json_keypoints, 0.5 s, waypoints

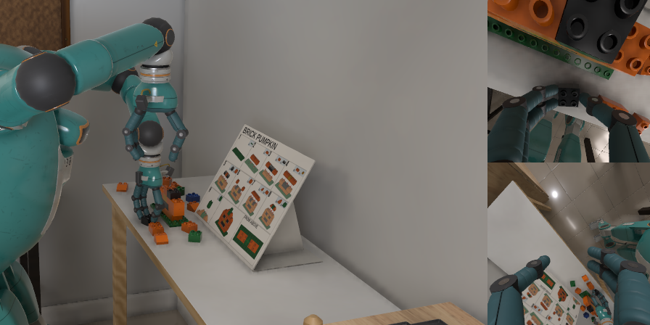R 338 -307 326, 1 1 -100, -92 39 -1, 56, tips 0 -37 146, 12 36 147, -12 36 147. L 356 159 24, -1 0 -100, 52 -85 -1, 30, tips 0 24 146, 12 -23 147, -12 -23 146. Base. Camera 234 -1679 681, 20 94 -26, 98 -19 4
{"right": {"points": [336.7, -308.1, 445.7, 372.9, -321.9, 325.9, 302.6, -292.5, 325.5], "thumb": [0.0, -37.2, 145.5], "index": [11.5, 36.1, 146.6], "middle": [-11.5, 36.1, 146.7]}, "left": {"points": [357.0, 158.6, 144.4, 369.3, 137.6, 24.2, 343.2, 180.2, 24.5], "thumb": [0.0, 23.9, 145.6], "index": [11.5, -23.2, 146.9], "middle": [-11.5, -23.2, 146.4]}, "base": [0.0, 0.0, 0.000]}

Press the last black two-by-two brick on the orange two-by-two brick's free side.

{"right": {"points": [337.0, -308.1, 445.7, 372.8, -321.6, 325.8, 302.2, -292.9, 325.7], "thumb": [0.0, -37.5, 145.6], "index": [11.5, 36.2, 146.5], "middle": [-11.5, 36.4, 147.2]}, "left": {"points": [357.0, 158.7, 145.2, 364.9, 144.9, 25.2, 347.7, 172.9, 25.3], "thumb": [0.0, 14.6, 142.6], "index": [11.5, -16.2, 144.9], "middle": [-11.5, -17.3, 144.4]}, "base": [0.3, 0.4, 0.000]}
